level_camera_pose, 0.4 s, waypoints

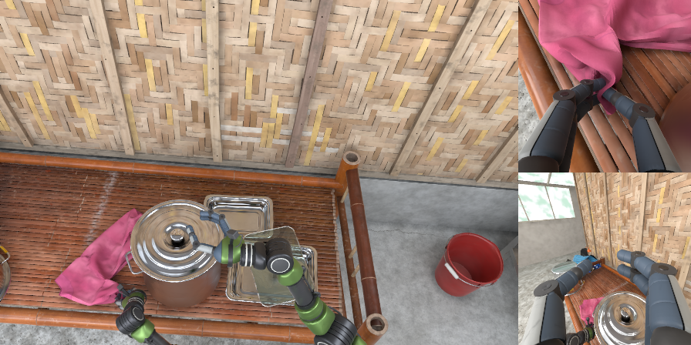R -84 1089 630, -78 -4 62, 62 0 78, 35, tips 0 -27 146, 12 26 147, -12 26 146. L -399 1757 678, -53 74 41, 61 0 79, 0, tips 0 4 146, 12 -7 148, -12 -6 147. Camera 1783, 6 80 60, 100 -7 0
R479772408422496562562500578035t500500500i500500500m500500500 L400939420447574541561500579000t500500500i500500500m500500500

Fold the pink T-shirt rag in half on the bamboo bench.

Ri500501500 L402939417447574541561500579000t500470479i500526485m500525486
